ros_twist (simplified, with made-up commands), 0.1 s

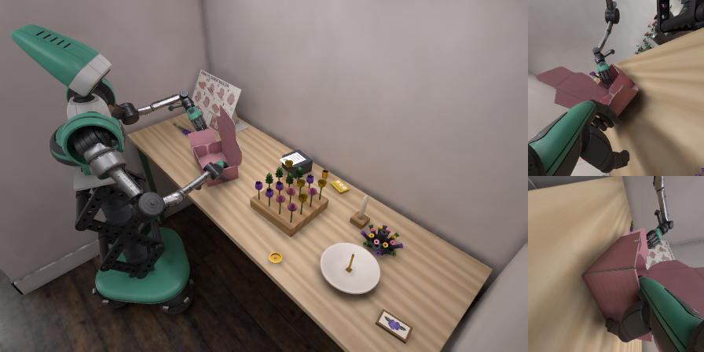R 509 -126 21, 57 11 -81, -10 99 7, 22, tips 15 28 124, 21 65 125, 4 65 125, -13 65 122, -28 67 109. L 494 296 62, 26 -27 -93, 8 96 -26, 50, tips 14 -14 124, 21 -79 125, 4 -80 126, -13 -80 121, -27 -82 110. Base. Camera 201 -1302 1026, 31 70 -64, 91 -41 -1

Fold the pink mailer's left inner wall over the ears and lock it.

right_twist: {linear: {x: 0.000, y: 0.000, z: 0.000}, angular: {x: 0.00, y: 0.00, z: 0.00}}
right_gripper: {position: 0.021}
right_thumb: {thumb_x: 0.000, thumb_y: 0.000, thumb_z: 0.000}
right_index: {index_x: 0.000, index_y: 0.000, index_z: 0.000}
right_middle: {middle_x: 0.000, middle_y: 0.000, middle_z: 0.000}
right_ring: {ring_x: 0.000, ring_y: 0.000, ring_z: 0.000}
right_little: {little_x: 0.000, little_y: 0.000, little_z: 0.000}
left_twist: {linear: {x: 0.001, y: -0.093, z: 0.047}, angular: {x: 0.00, y: 0.00, z: 0.00}}
left_gripper: {position: 0.050}
left_thumb: {thumb_x: 0.000, thumb_y: 0.000, thumb_z: 0.000}
left_index: {index_x: 0.000, index_y: 0.000, index_z: 0.000}
left_middle: {middle_x: 0.000, middle_y: 0.000, middle_z: 0.000}
left_ring: {ring_x: 0.000, ring_y: 0.000, ring_z: 0.000}
left_little: {little_x: 0.000, little_y: 0.000, little_z: 0.000}
cmd_vel: {linear: {x: 0.000, y: 0.000}, angular: {z: 0.00}}
